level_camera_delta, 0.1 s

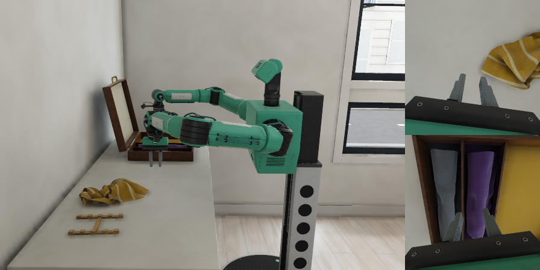R -260 531 2141, -1 100 -1, -23 1 97, 40. L -201 540 1538, 0 100 0, -100 0 -2, 28. Base. Camera 686, 0 25 97, 100 -2 0

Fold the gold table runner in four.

R487476483500491500500 L500500500500500500500 B500500500
